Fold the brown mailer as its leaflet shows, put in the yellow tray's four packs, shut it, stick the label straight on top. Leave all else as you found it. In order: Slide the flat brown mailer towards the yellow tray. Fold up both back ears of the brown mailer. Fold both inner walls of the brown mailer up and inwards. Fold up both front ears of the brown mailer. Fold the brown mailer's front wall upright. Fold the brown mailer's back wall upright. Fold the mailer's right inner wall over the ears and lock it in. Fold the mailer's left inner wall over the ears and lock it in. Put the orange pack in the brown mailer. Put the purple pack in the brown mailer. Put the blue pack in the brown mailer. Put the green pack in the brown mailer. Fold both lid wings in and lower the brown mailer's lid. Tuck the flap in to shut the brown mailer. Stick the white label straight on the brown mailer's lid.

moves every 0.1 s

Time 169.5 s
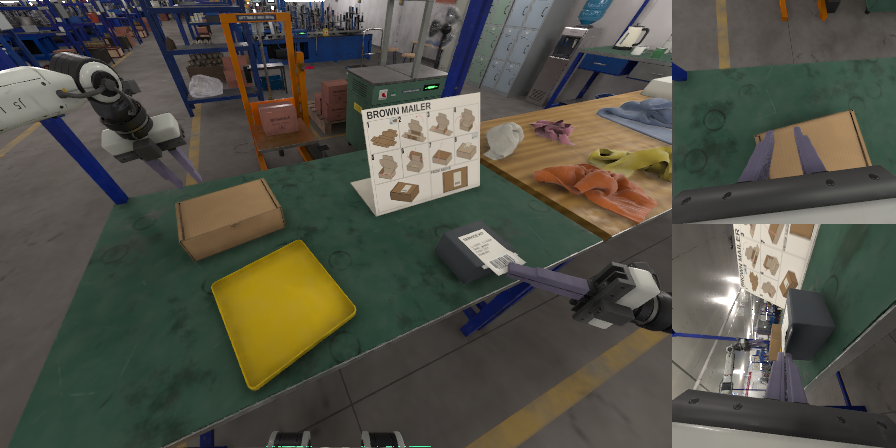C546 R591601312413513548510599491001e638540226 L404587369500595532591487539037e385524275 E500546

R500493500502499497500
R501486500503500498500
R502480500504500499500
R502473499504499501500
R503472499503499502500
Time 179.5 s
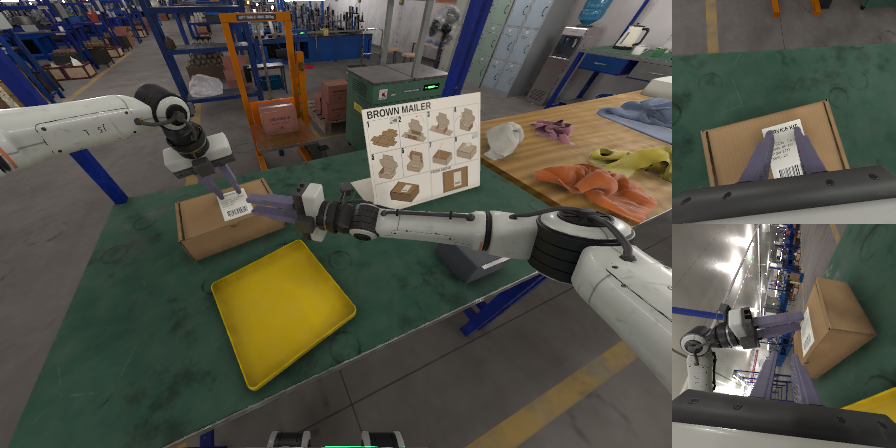C546 R452584346405509530508600498035e579558293 L427597370500594533592487538037e393528282 E500546

R524486497499500497540 L510499481
R526487499499500496524 L505509490
R535485501498499495500 L502513497
R541484502498499493500 L501512499
R527491502498500495500 L501513499
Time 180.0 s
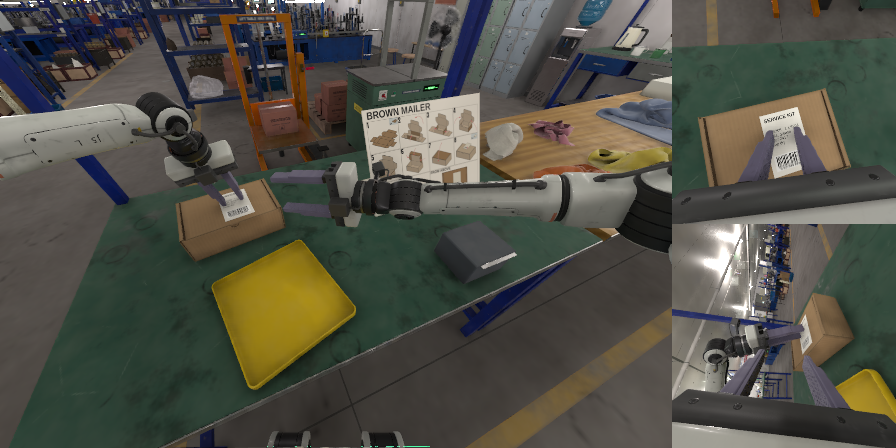C546 R470576346406518530518598495070e593539291 L429599367500594534592487538037e390528281 E500546

R508499502 L501512499
L502506498e501496500
L503499495e500496500
L510494485e495495495
L514493477
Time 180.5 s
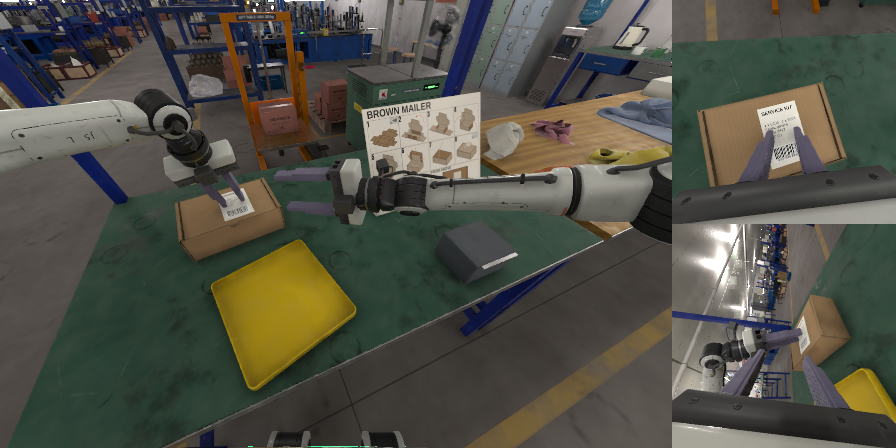C546 R471576346406519529518598494070e595536290 L432597362500594533592487538037e389525279 E500546

L510500482
L505509491
L502513497
L501511499
L500512499
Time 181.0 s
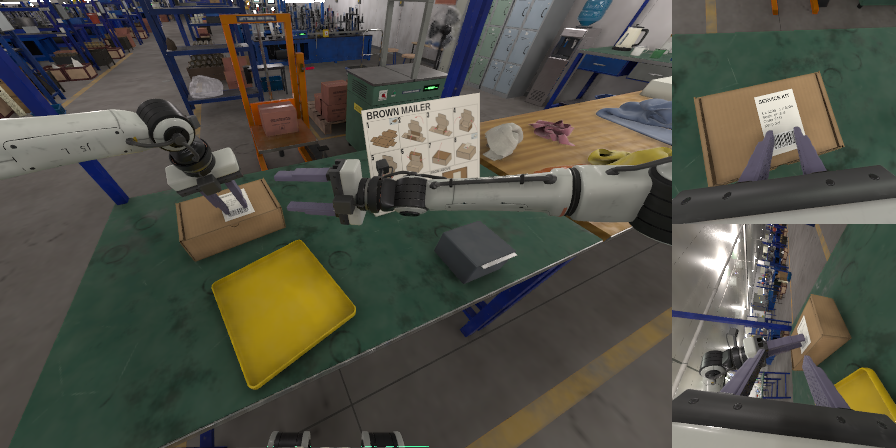C546 R471576346406519530518598494070e595536291 L433599359500594534592487538037e387526278 E500546

L500510499
L500503499
L500493499498500499533
L496476500
L489462500
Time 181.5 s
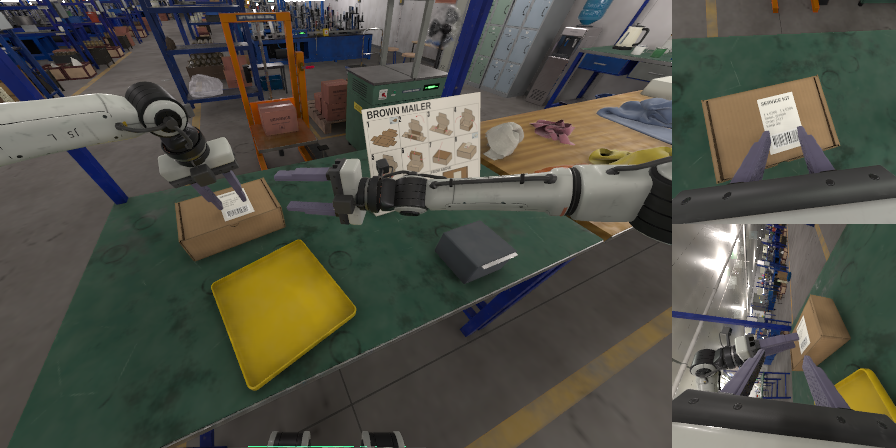C546 R471576346406519529518598494070e595536290 L432592358500595532592487538060e387524277 E500546

L475462498
L462467497
L455475496
L456481496
L472490497
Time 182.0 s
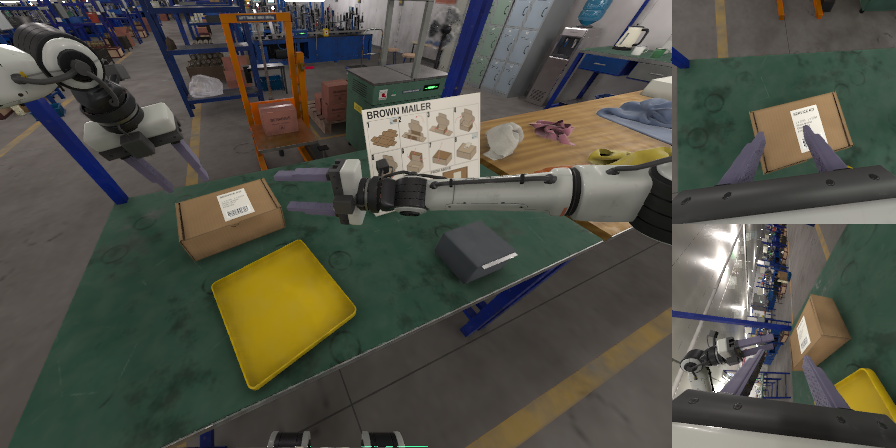C546 R471576346406519529518598494070e595536290 L411577356501595532591486538069e379521268 E500546

hold
hold
hold
hold
hold
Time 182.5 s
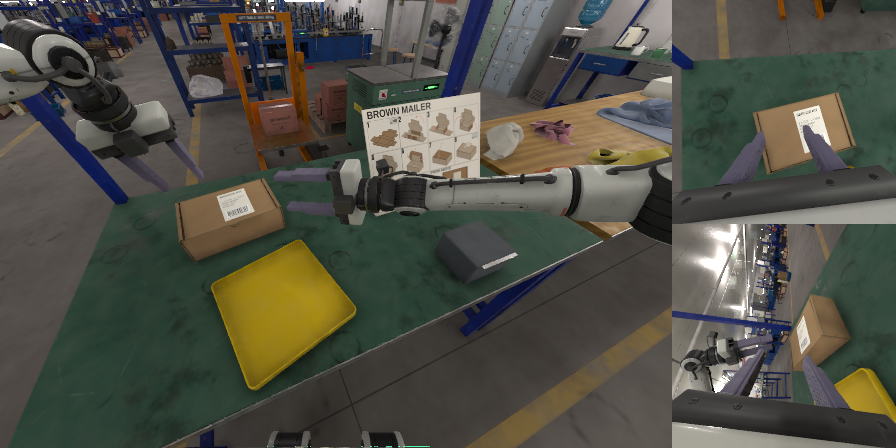C546 R471576346406519529518598494070e595536290 L411577356500595532591487538069e379521267 E500546

R500500499
R499500499
hold
hold
hold
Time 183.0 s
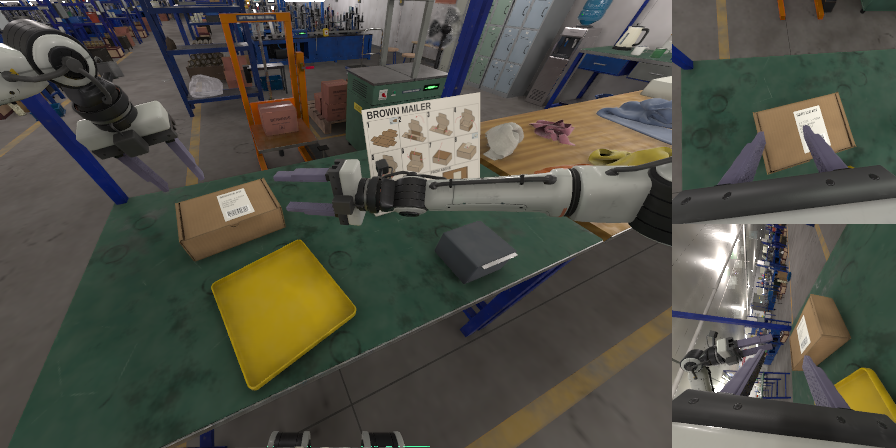C546 R471576346406519530518598494070e595536290 L411577356500595532591487538069e379521267 E500546

hold
hold
hold
hold
hold
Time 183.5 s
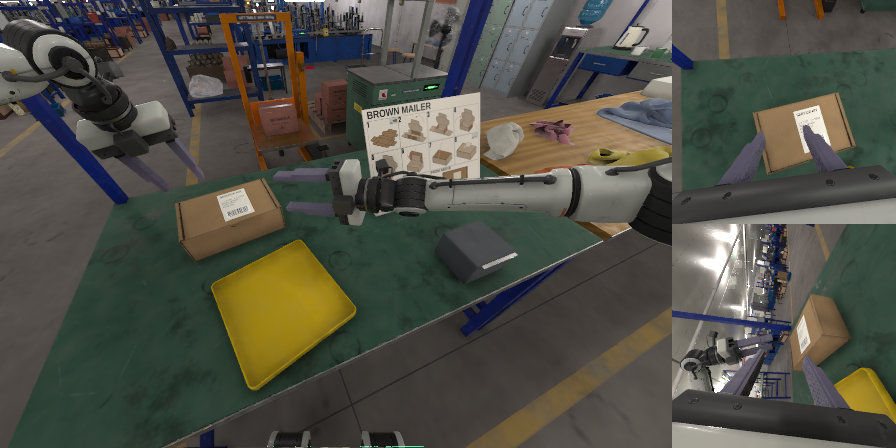C546 R471576346406519530518598494070e595536290 L411577356500595532591487538069e379521267 E500546

hold
hold
hold
hold
hold
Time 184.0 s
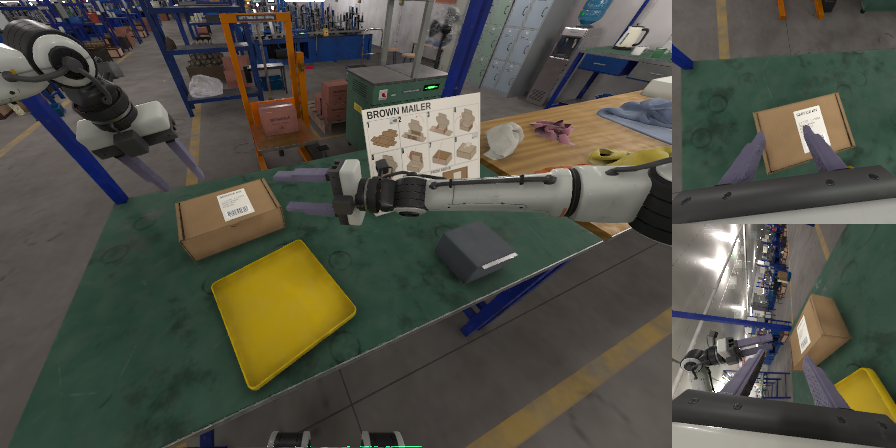C546 R471576346406519529518598494070e595536290 L411577356500595532591487538069e379521267 E500546

hold
hold
hold
hold
hold
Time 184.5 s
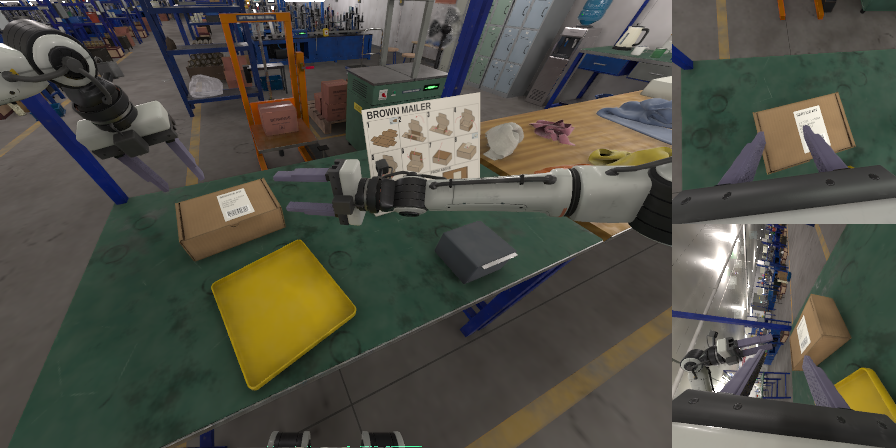C546 R471576346406519529518598494070e595536290 L411577356500595532591487538069e379521267 E500546

done
